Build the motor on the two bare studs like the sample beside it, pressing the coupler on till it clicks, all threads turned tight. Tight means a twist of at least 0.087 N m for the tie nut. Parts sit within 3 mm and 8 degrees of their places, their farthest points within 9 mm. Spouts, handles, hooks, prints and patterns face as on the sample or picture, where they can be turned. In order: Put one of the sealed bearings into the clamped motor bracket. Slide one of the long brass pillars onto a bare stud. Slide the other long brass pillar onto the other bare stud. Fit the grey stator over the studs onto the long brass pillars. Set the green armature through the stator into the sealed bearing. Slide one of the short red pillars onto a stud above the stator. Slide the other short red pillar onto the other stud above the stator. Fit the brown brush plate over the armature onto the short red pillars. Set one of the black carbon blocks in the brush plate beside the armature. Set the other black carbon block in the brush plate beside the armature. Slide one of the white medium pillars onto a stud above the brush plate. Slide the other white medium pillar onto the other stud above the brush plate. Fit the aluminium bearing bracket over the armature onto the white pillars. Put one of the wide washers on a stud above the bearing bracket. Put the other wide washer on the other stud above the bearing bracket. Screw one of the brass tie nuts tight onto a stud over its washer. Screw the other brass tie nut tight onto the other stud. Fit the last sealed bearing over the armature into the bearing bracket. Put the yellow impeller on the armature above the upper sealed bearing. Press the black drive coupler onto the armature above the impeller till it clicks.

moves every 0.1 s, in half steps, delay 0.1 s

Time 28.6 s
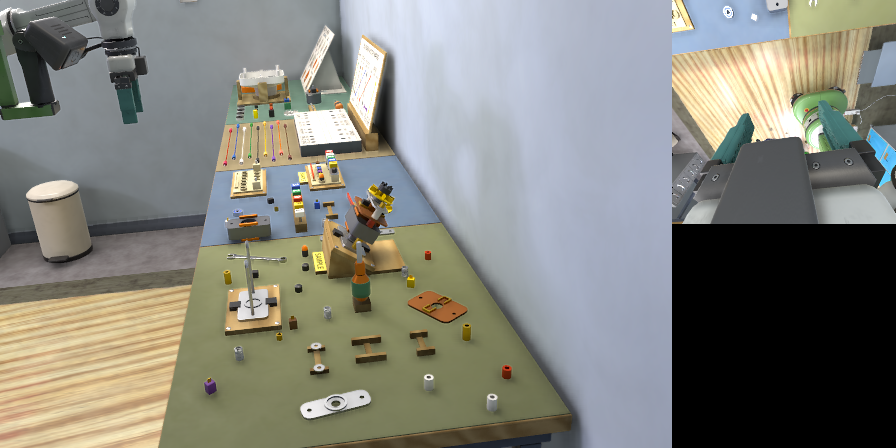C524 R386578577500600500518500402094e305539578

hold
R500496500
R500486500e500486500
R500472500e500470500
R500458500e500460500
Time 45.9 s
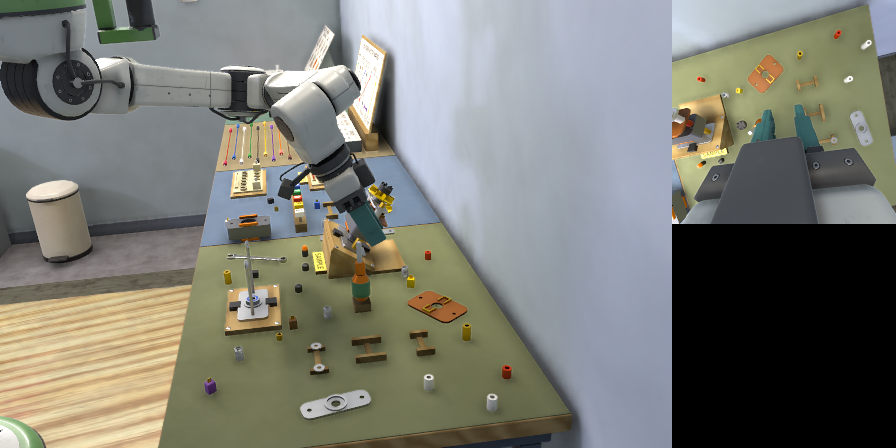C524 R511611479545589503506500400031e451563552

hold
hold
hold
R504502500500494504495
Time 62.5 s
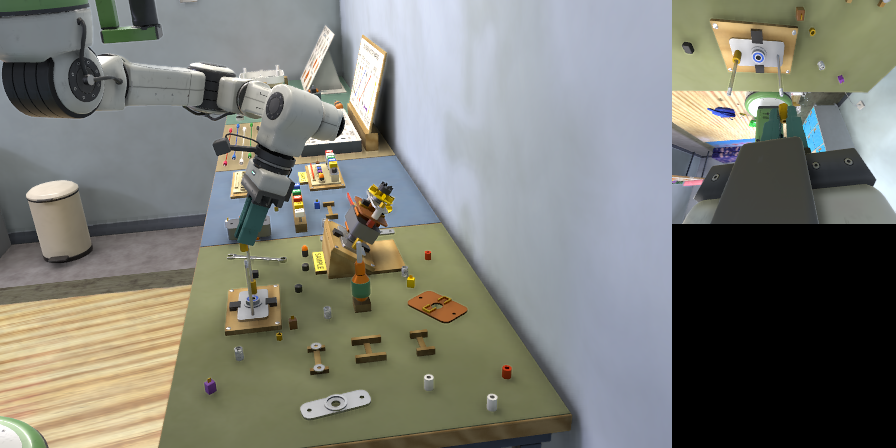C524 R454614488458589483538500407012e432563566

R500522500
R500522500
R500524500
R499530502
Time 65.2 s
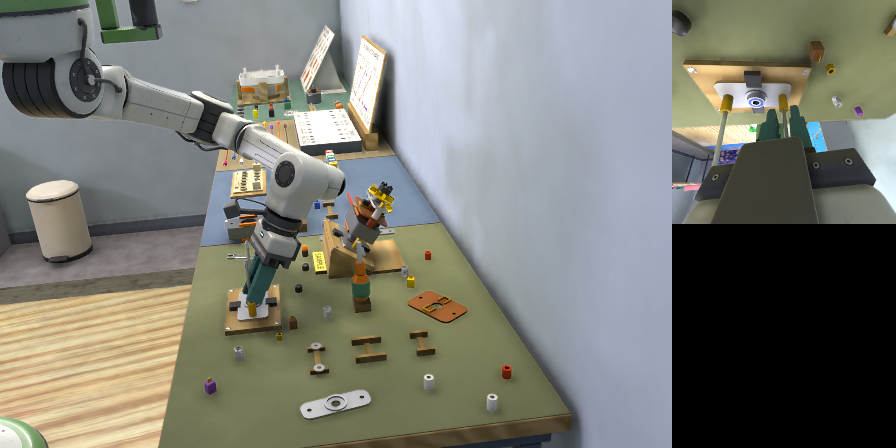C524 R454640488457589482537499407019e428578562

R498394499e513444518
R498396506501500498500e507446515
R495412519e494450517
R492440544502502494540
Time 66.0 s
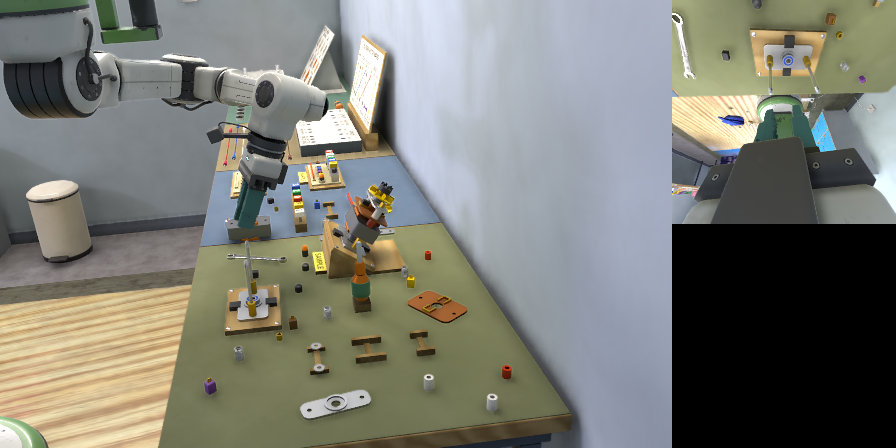C524 R451613507465593487533499406029e417559573

R482518611507508486534e397474519
R483524609507508486500e398486511
R483530609506508485500e399494503
R481532608506508485500e405494497
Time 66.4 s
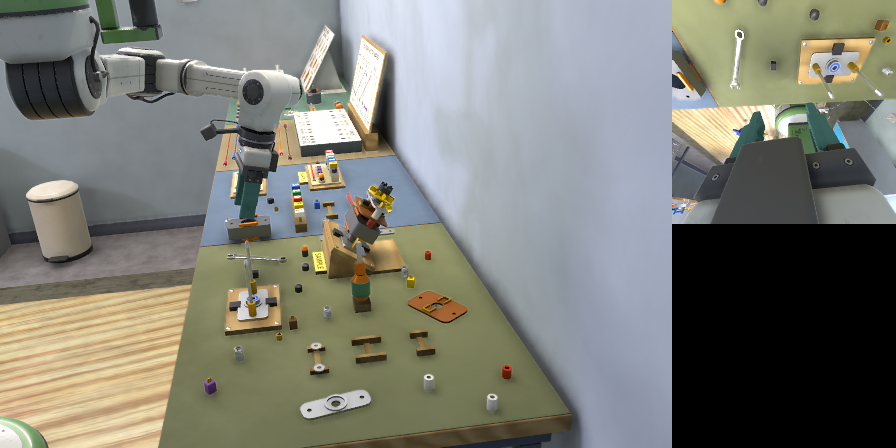C524 R448617531475597492527500404065e394554577

R484532607506508485500e413494493
R484532607504508484500e421500488
R484532607504508484500e426504486
R483534604506508485500e433508484
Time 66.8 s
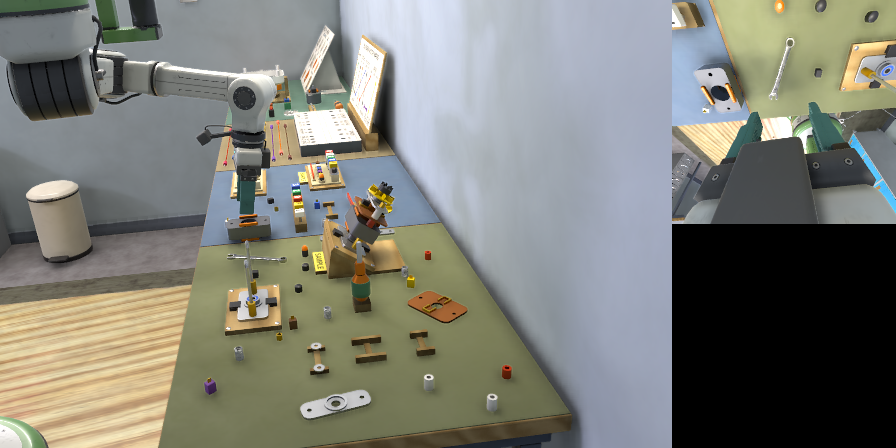C524 R444624554486599496522499402068e375554576

R483538603506508485500e447516482
R485540599503508486500e457518484
R486544589503508486500e465520485
R491542565502506490500e481524489
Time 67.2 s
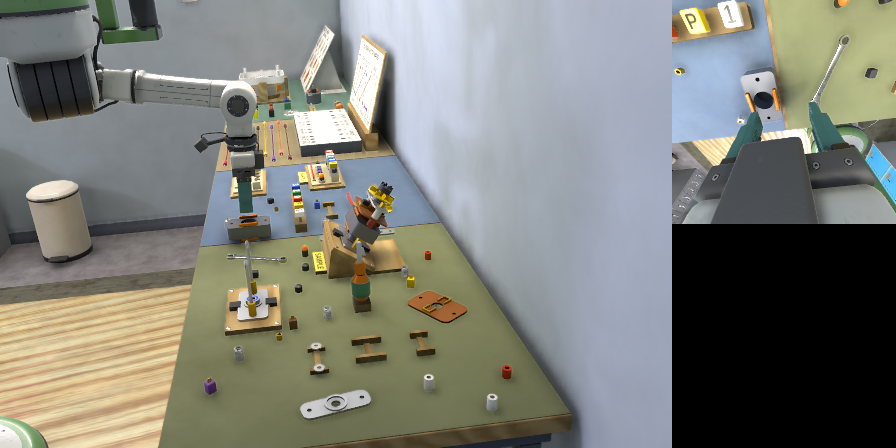C524 R441633576496600499516500401068e363557572

R496536533502502494500
R500524511
hold
hold
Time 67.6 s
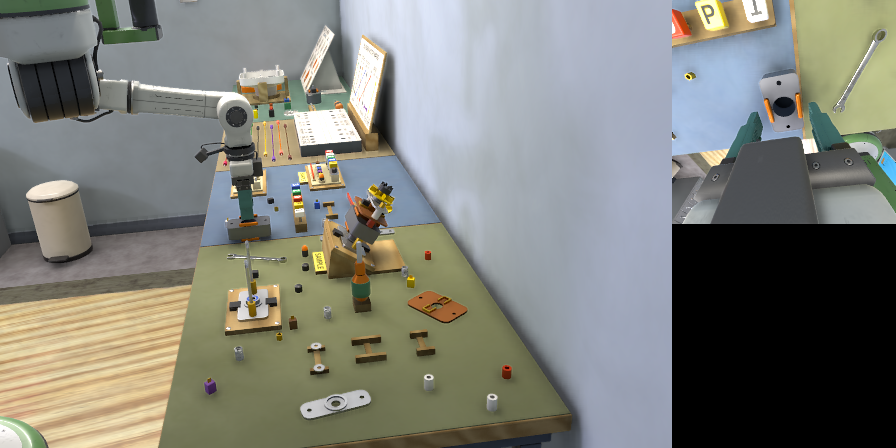C524 R440639583500600500514500401068e360561570

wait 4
R501498498
hold
hold
R500500500
R500502500
R500510500
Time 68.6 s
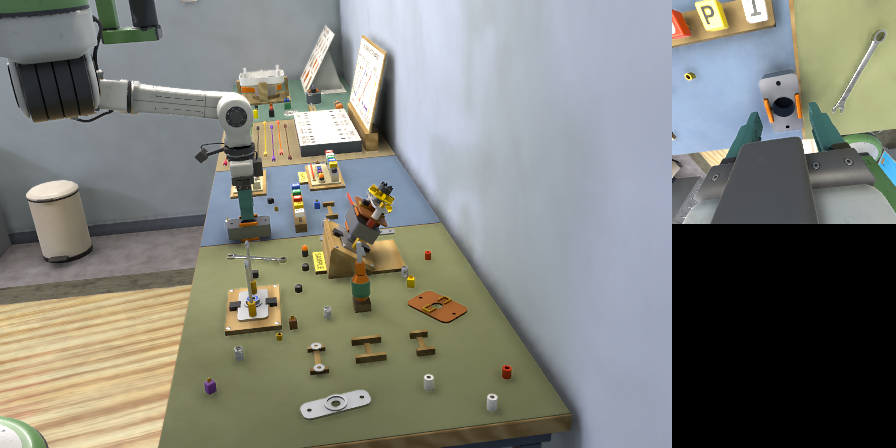C524 R440639582500600500514500401068e360561570

R500520500
R500532500
R498538499
R498534499
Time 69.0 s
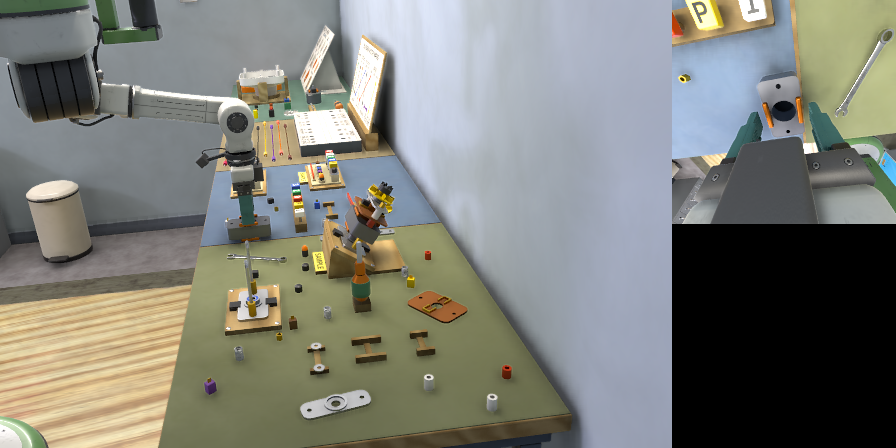C524 R440643582500600500514500401068e361564570

R500524500
R500514500
hold
hold
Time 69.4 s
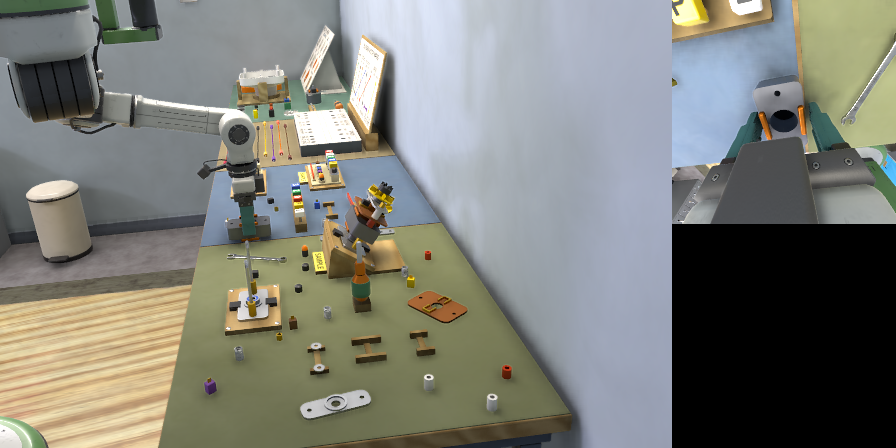C524 R440649582500600500514500401068e362567569

R500498500500500500460
R500498500500500500460
R500500500500500500460
R500500500
hold
R500498500500500500460
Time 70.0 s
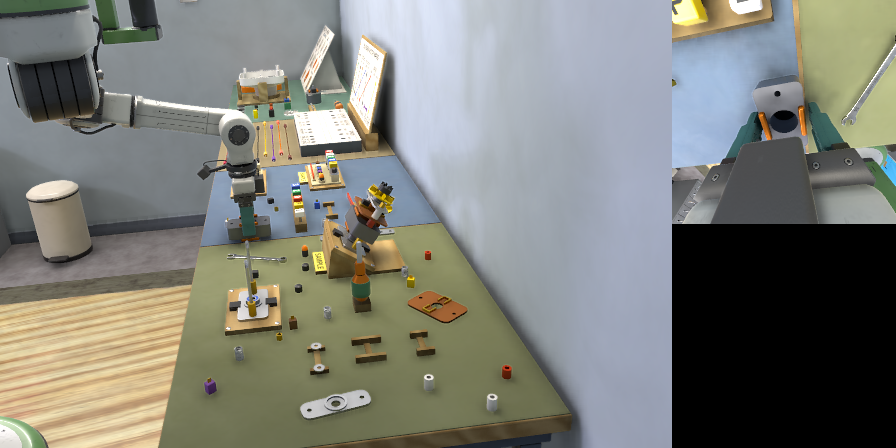C524 R440649582500600500514500401063e362567569

R501498498500500500460
R501498498500500500490
R501496498500500500490
R501486498500500500490
R501470498500502500500
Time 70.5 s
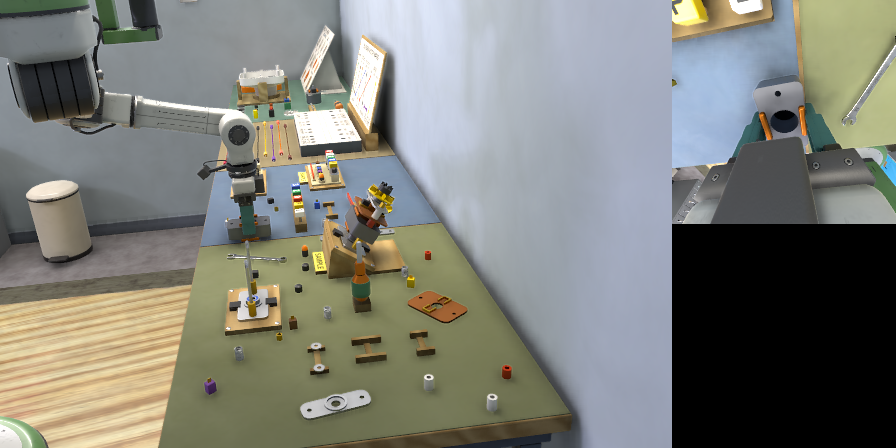C524 R440649582500600500514500401056e361567569

R502446490500506500500e493462508
R505424476500514500500
R508428456500524500500
R509442441500532500500
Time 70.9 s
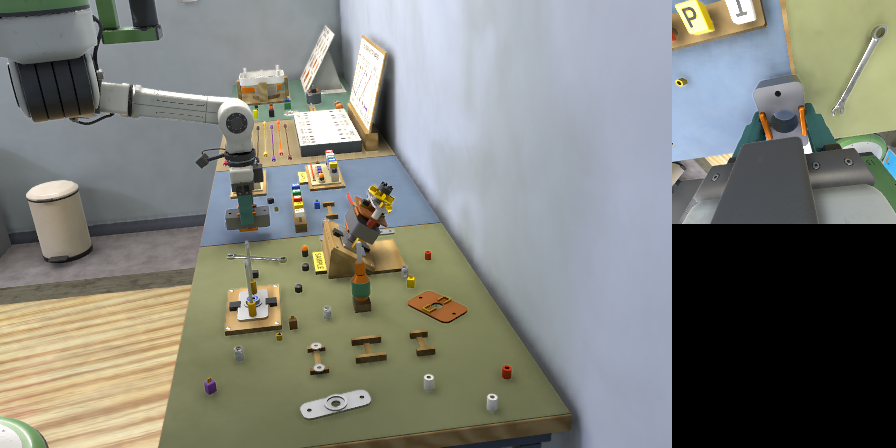C524 R440640580500600500509500400056e361561570

R510454431500536500500
R510456431500538500500
R510458431500538500500
R510458433500536500500e520474510
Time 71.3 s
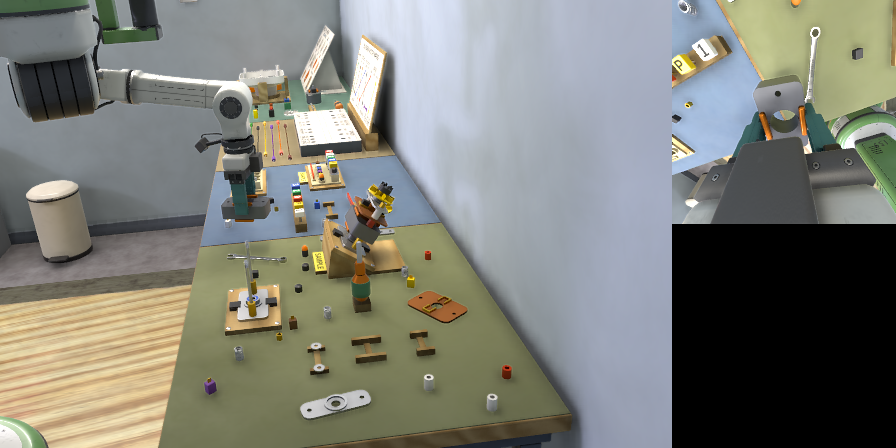C524 R442630566500600500483500401056e361556572

R510460431498536499500e522474510
R510462431498538499500e531478509
R510464431500536500500e534480511
R510464431500536500500e541478511
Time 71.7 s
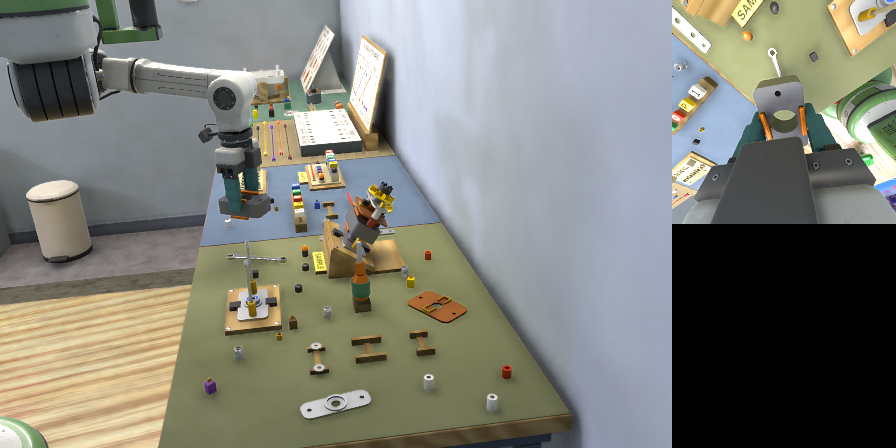C524 R445622551500600500456500410056e366551574

R510466431500536500500e543482512
R510468431500538500500e547486511
R510470431500538500500e554488509
R512472432500536500500e558488511
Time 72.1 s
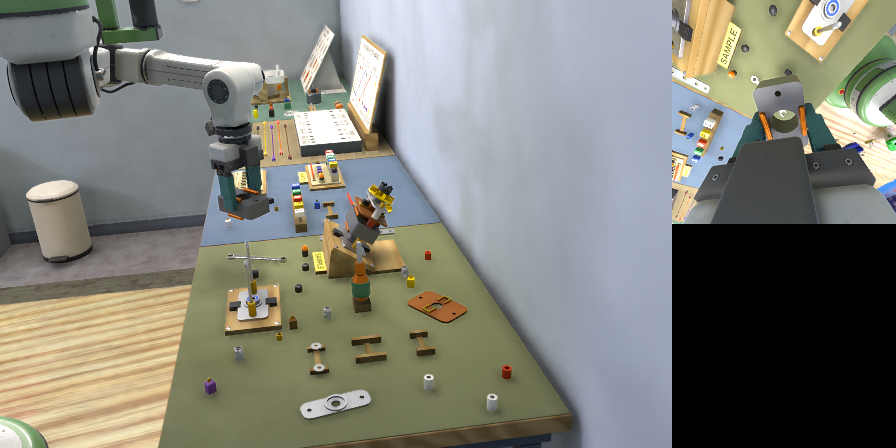C524 R447616536500600500433500425056e375548576

R512476432500536500500e564506507
R510478431499536502500e564530505
R510480431497536501500e570542496
R510484431498538499500e570542494
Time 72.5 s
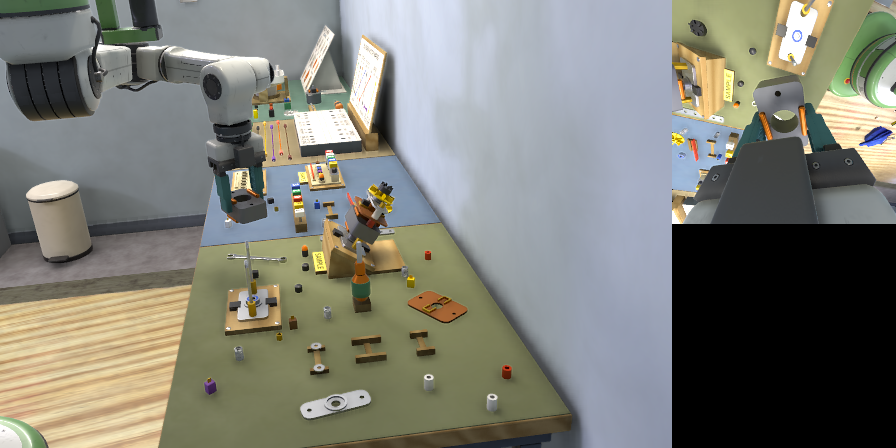C524 R449611522500600500416500446056e389549578

R510490431500538500500e579530493
R510494431500536500500e587512490
R511500436500534500500e588494486
R509508441500532500500e580488487
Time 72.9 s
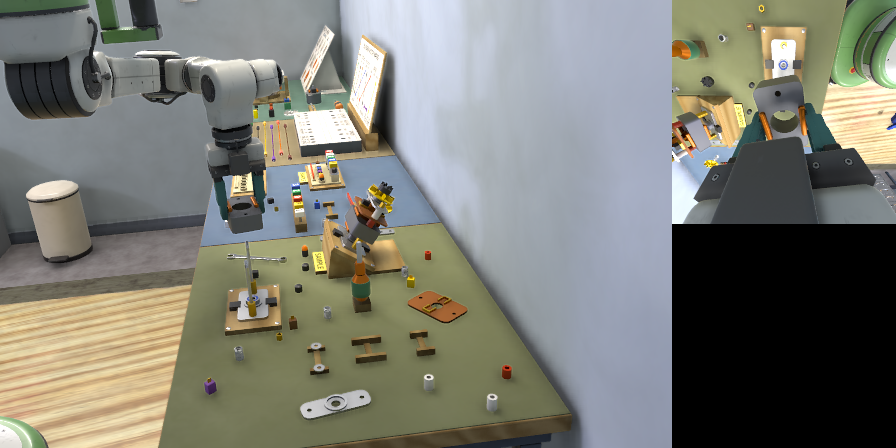C524 R452610507500600500404500472056e406556576

R506514462500522500500e551498489
R502516482e522510493
R500510496500502500500e502506501
Re499498502
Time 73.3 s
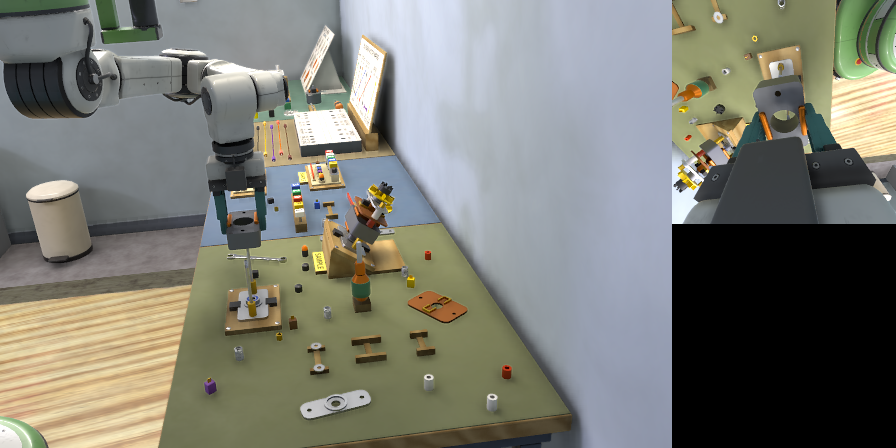C524 R453614498500600500401500488056e418556573

R498494499
hold
R500496500
R500504500
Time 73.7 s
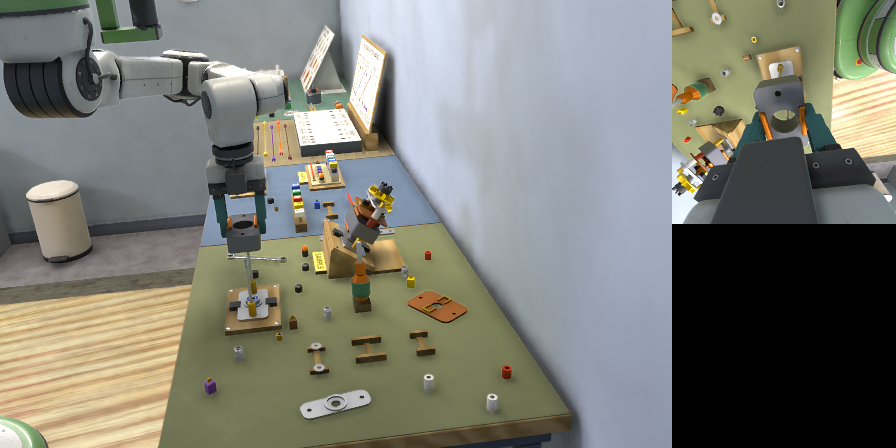C524 R453614498500600500401500488056e418556573

R498514499
R496518499499500497500
R498516499
R498518499
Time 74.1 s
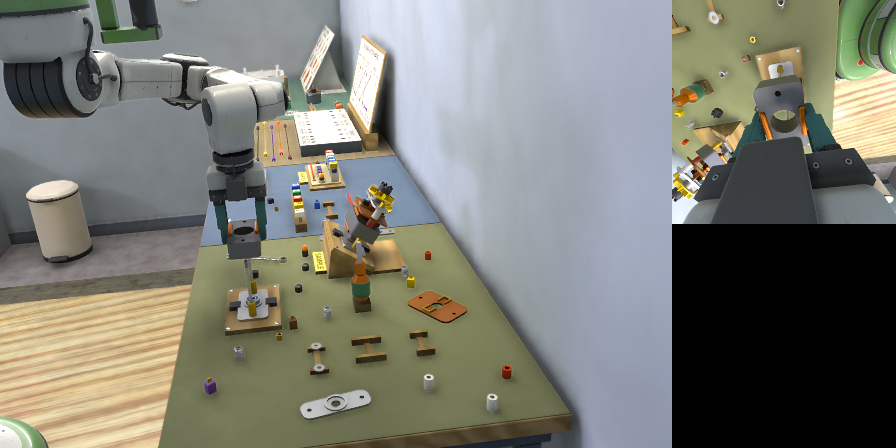C524 R453618498501600500401501488056e417559573

R500522500
R500534500
R500542500
R500554500
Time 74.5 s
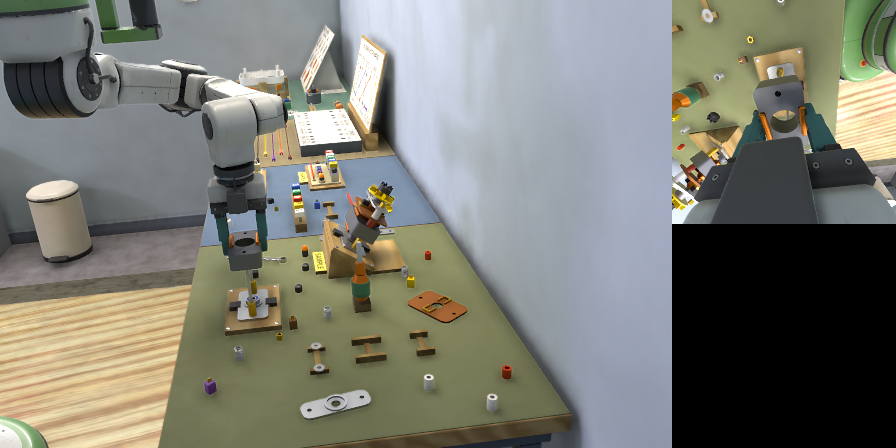C524 R452623498501600500401501488056e416562572

R500576500
R502496501500500500500
hold
R502496501500500500500
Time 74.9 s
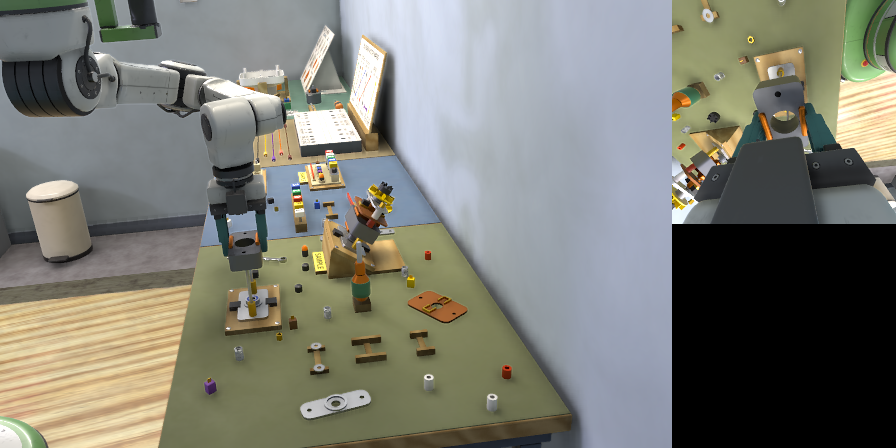C524 R452623498502600500401502488056e415562572

hold
hold
R500494500
hold
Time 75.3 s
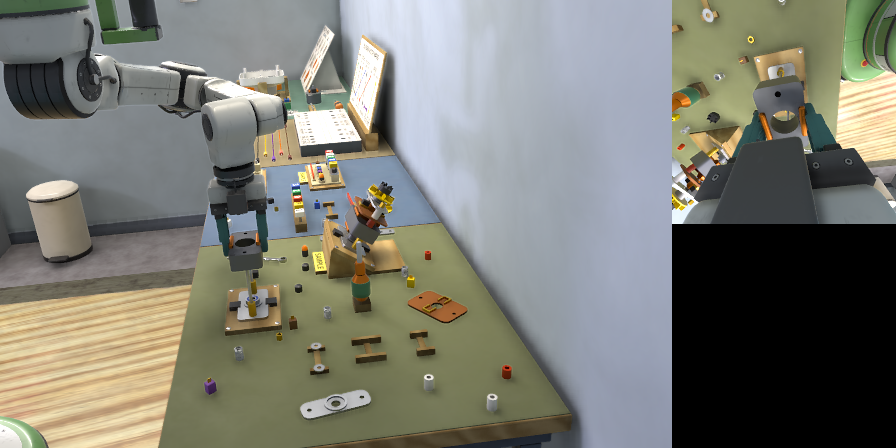C524 R453624498502600500401501488056e415563572

hold
hold
hold
R498492499
R498490499501500503500
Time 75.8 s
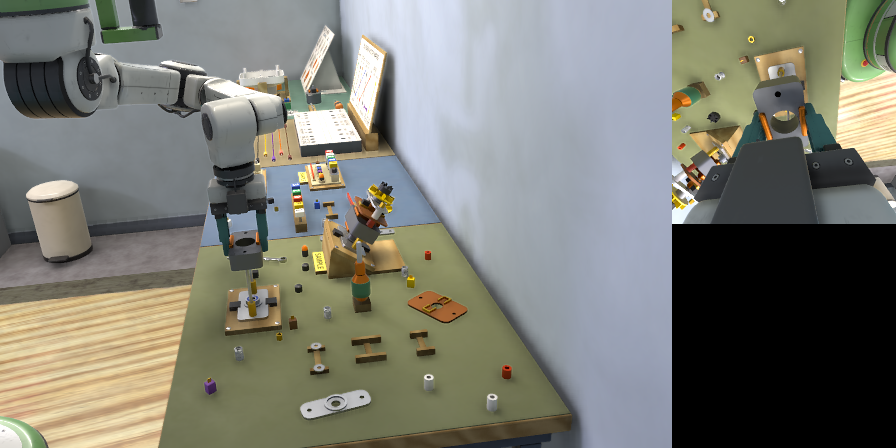C524 R453623498502600500401502488056e415562572

hold
hold
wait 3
R498498499
R500502500
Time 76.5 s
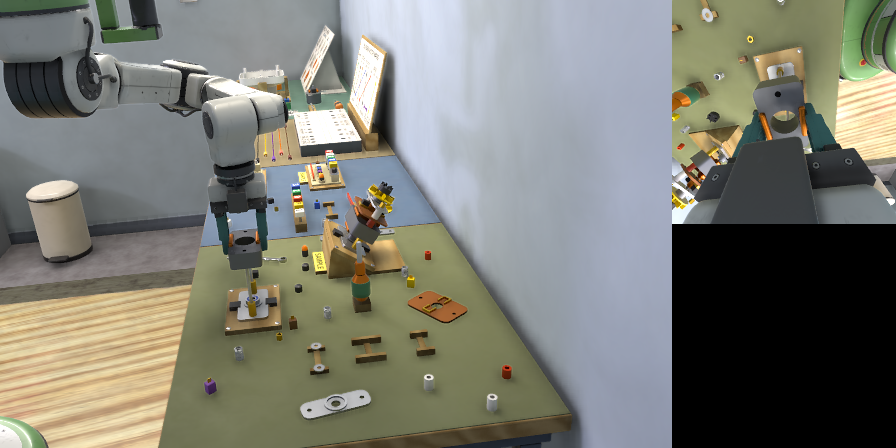C524 R453623498500600500401501488056e416562572

R500506500
R500506500
hold
hold
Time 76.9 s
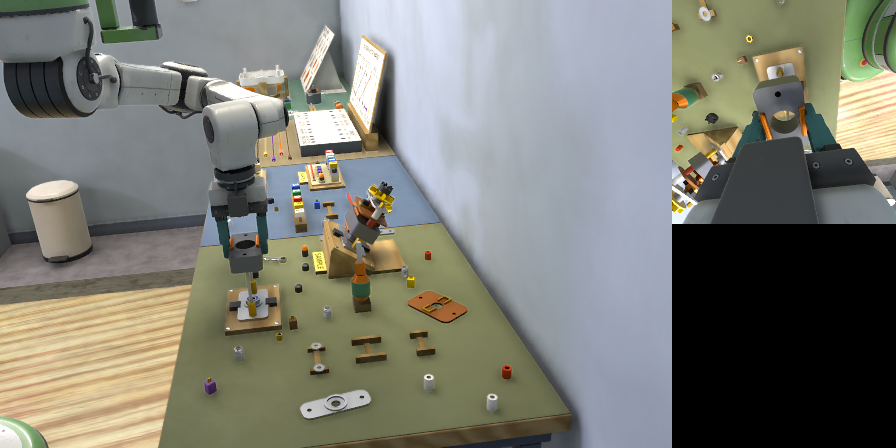C524 R453625498501600500401501488056e416563572

hold
R498504499
R498512499
R500518500
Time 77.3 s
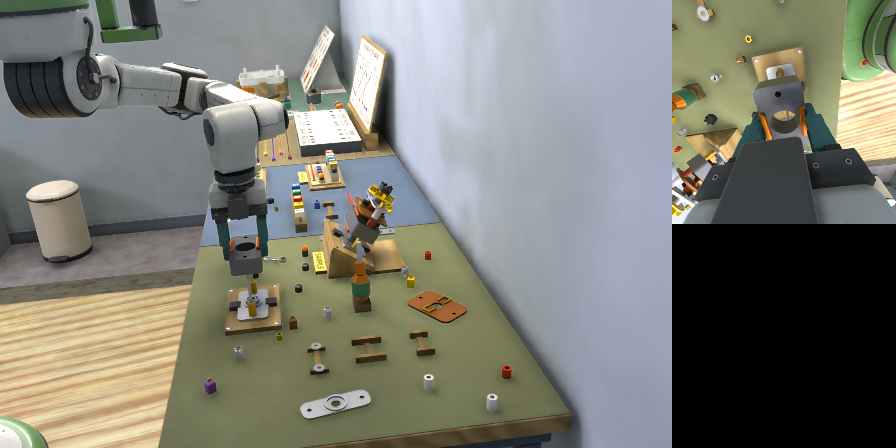C524 R452626498501600500401501488056e416563572

R500522500
R500524500
R500524500
R500522500
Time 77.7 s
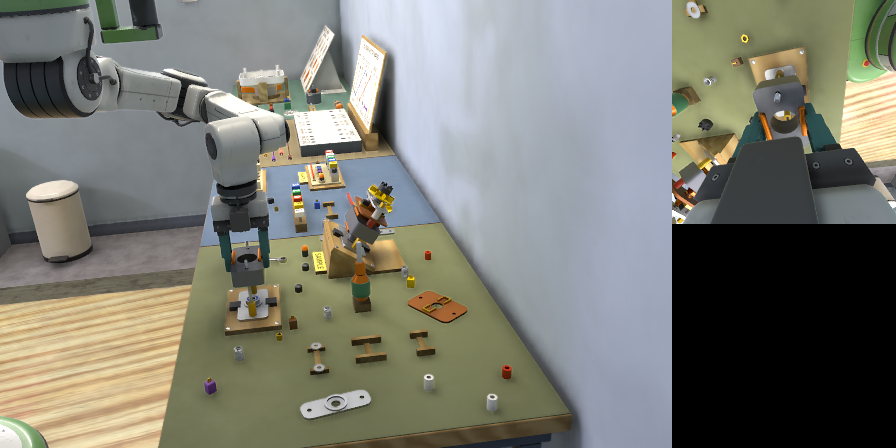C524 R453632498500600500401500488056e415566571

R498522499
R498522499
R500520500
R500516500
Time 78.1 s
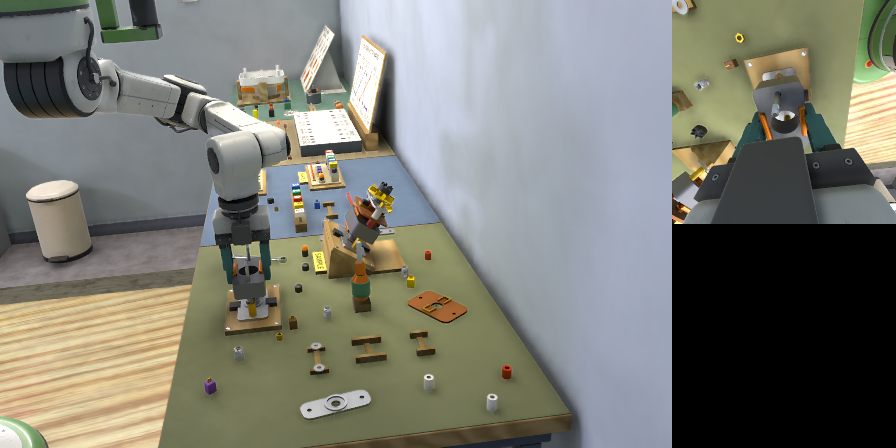C524 R452638498500600500401500488056e414570571

R500510500
R498502499
hold
hold
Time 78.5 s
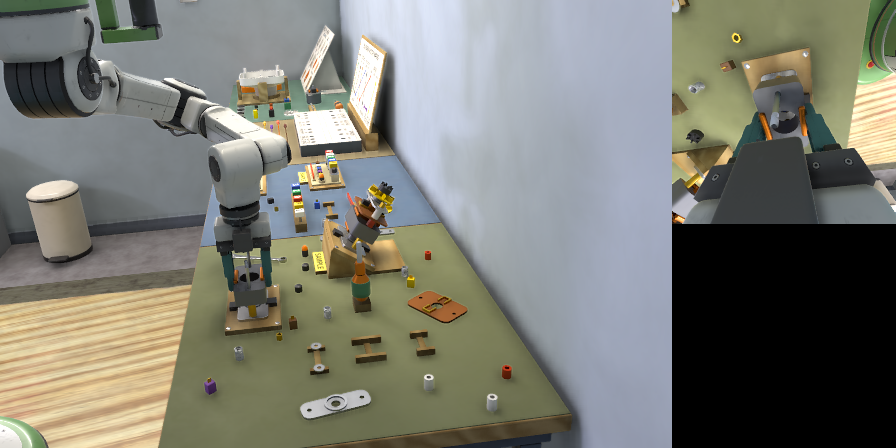C524 R452641498501600500401501488056e413571570

R500500500500500500510
R500500500500500500505
hold
hold
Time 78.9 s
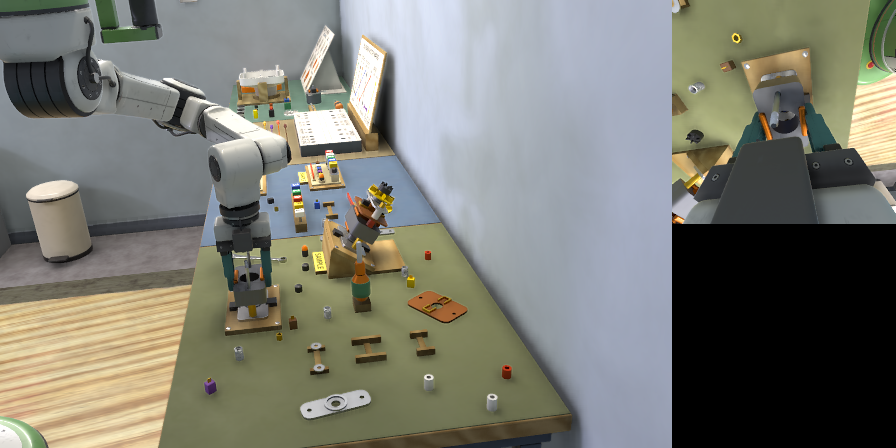C524 R452641498500600500401500488056e413571570

hold
hold
R500492500
R500480500
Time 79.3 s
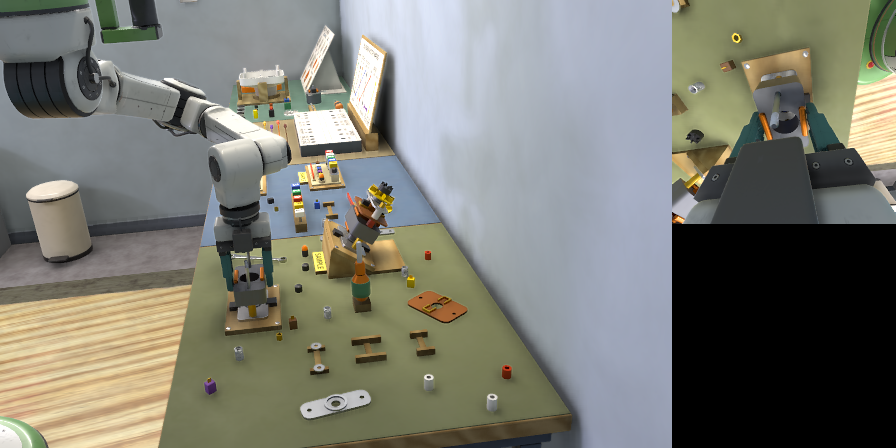C524 R452641498500600500401500488061e413571570

R502460501
R504438500500498500500
R524426498500494500461
R550426497500490500500
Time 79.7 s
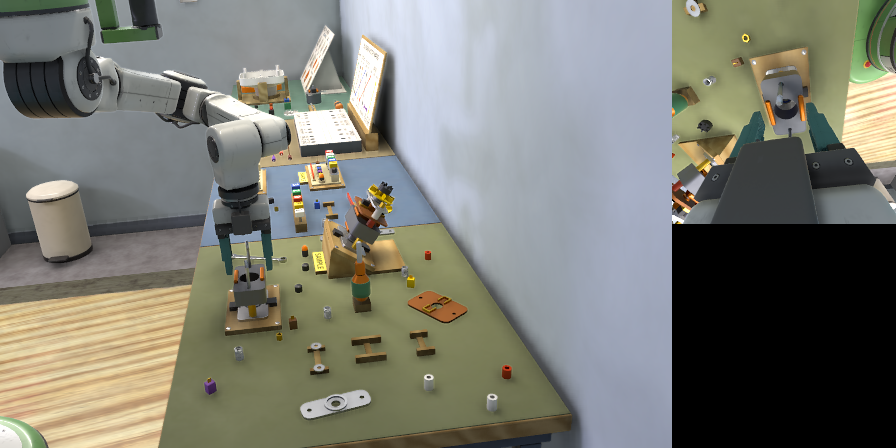C524 R454631498501600500401501487061e415567571

R573432497500486500500
R586442498500484500500
R594454499500482500500
R601466499500482500500
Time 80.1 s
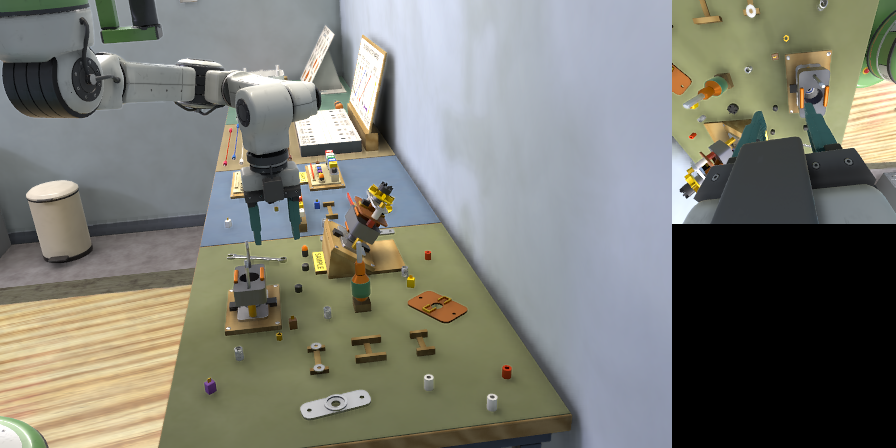C524 R470617497500600500403500477052e426561569

R603476498500482500500e566478471
R606486497501480498500
R599498496501482498500
R586508498501484498500
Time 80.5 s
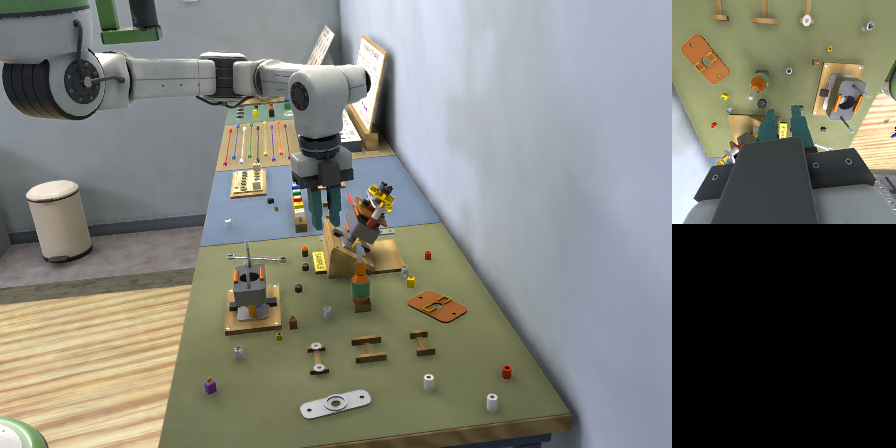C524 R492613497500600500407500463022e440557563

R562518500501488498500
R532524501
R510520502
R502510501
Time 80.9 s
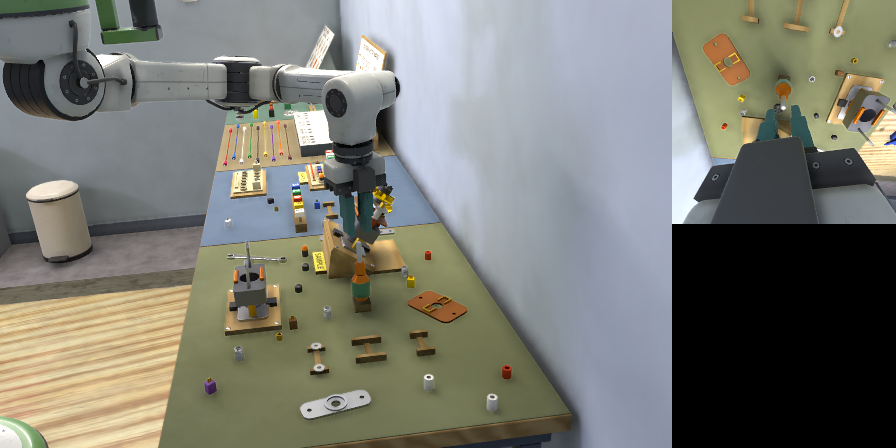C524 R503617497500600501410500457022e447559557

hold
hold
hold
R498506499497498501500
R498516499
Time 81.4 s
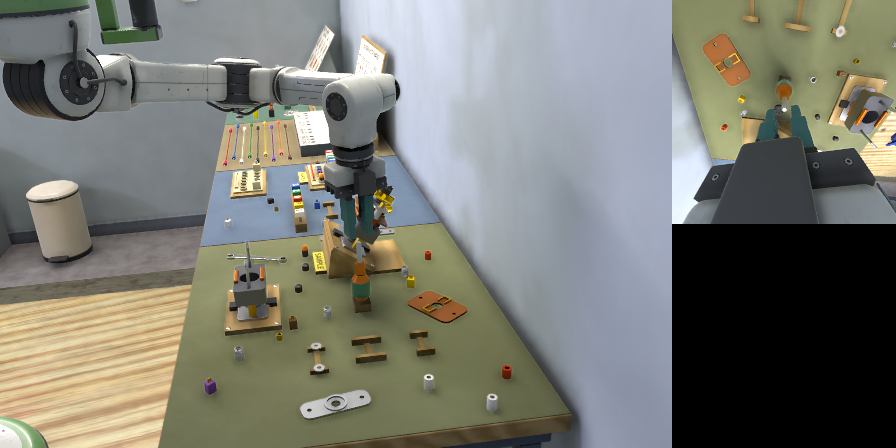C524 R503617497500600501410501457022e447559557

R498528499
R498534499e496512500
R500530500
R500522500
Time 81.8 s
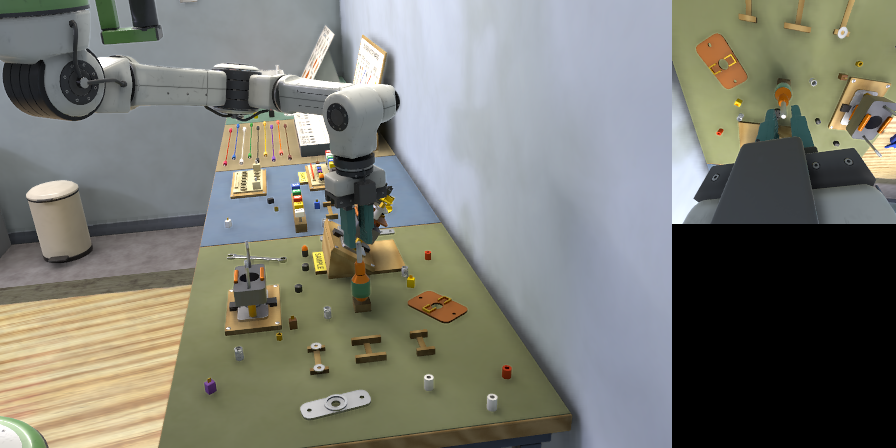C524 R503623496500600500410500456022e446562557

R500512500
hold
hold
R500498500500500500478
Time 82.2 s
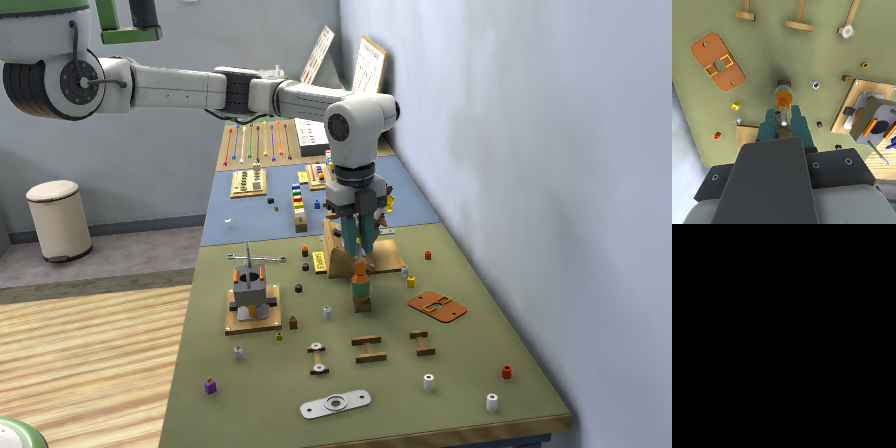C524 R503626497500600500410500456022e446564557

hold
hold
hold
hold
hold
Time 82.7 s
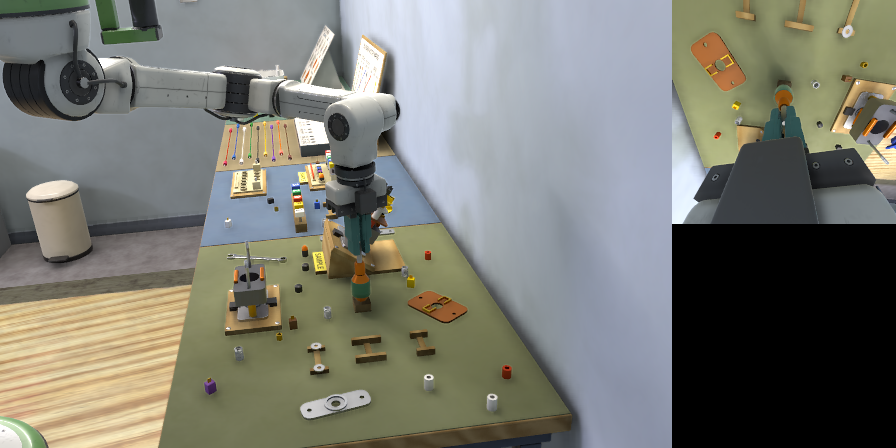C524 R503626497500600500410500456009e446564557

R498498499
R498488499
R498474499
R491450501
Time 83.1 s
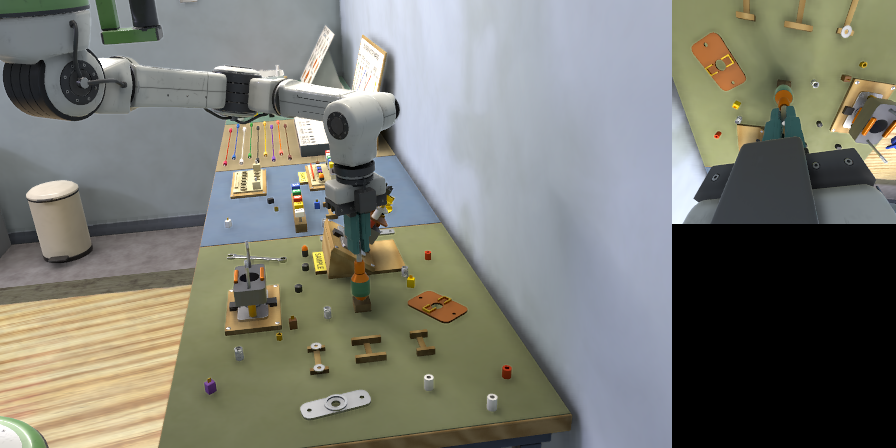C524 R503624497500600500410500456009e446564557

R481434499500498500500
R455432500500496500500e482466521
R429442501500492500500e465470530
R411450503500490500500e453480534
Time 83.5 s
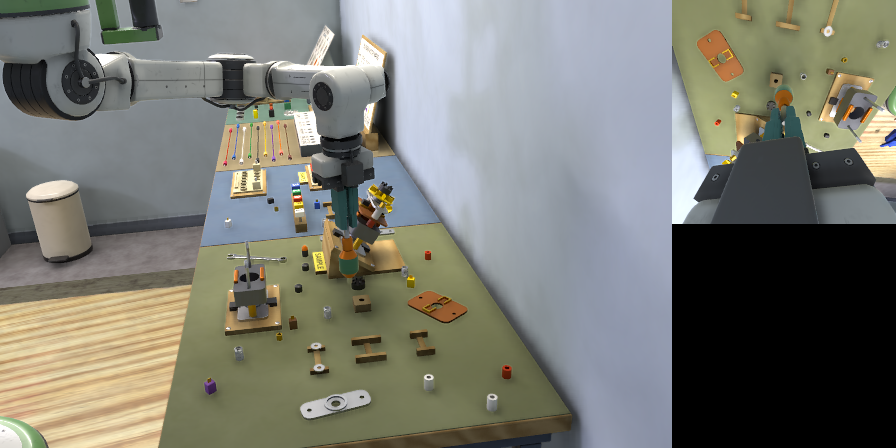C524 R496612497500600500411500454009e444558560

R406456501500490500500e452486531
R403462503500490500500e448488532
R401464502500488500500e450488526
R399468501499488502500e448488526
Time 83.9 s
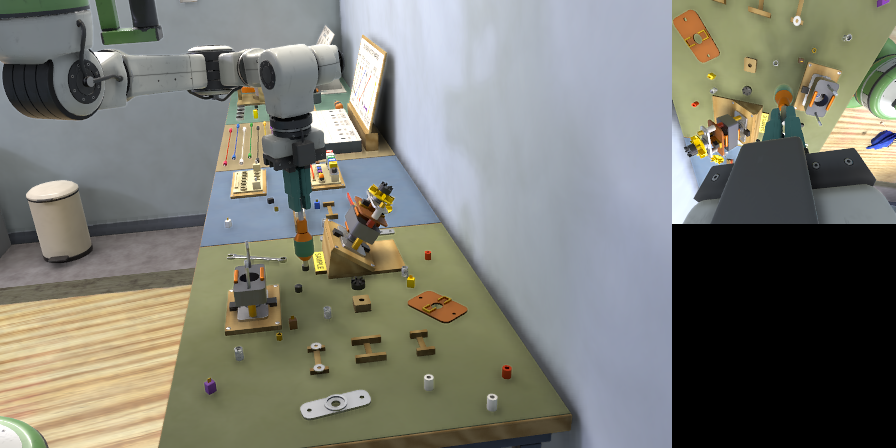C524 R476603498501600500415501448009e434554567

R401474502499490502500e447502523
R414486502500490500500e453502517
R432498500500492500500e460498515
R460508500
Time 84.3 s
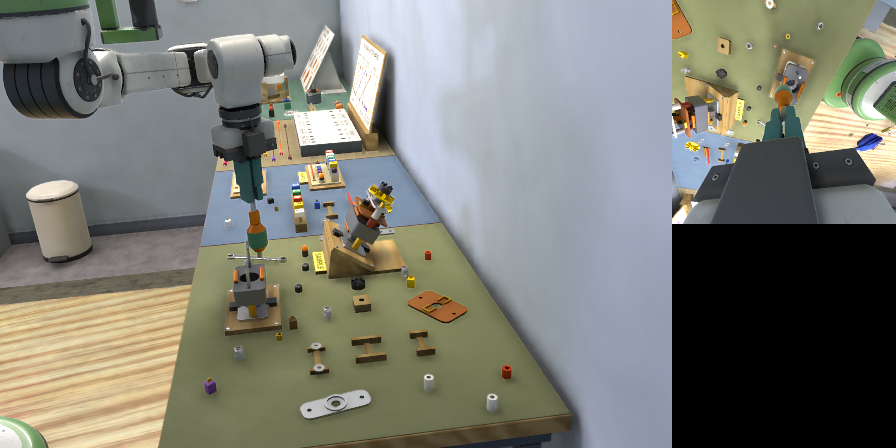C524 R456599498501600500419501441009e423553572

R481516499499498502500
R494512500
hold
hold
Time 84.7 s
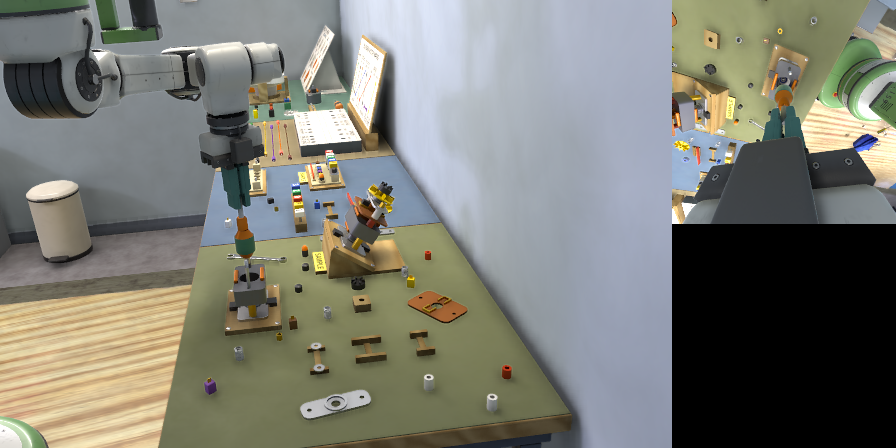C524 R452601498500600500420500440009e419555573

hold
R500510500
R500524500
R500540500
R500550500
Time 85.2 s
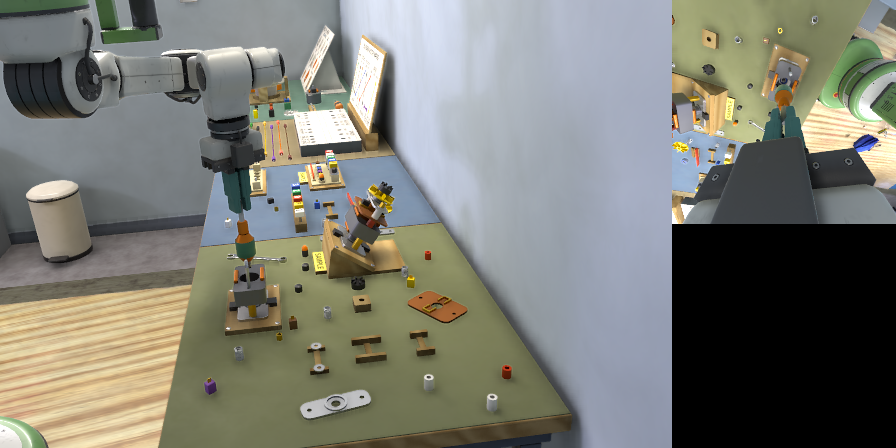C524 R452604498500600500420500440009e418557573

R500542500
R500530500
R500520500
R500518500
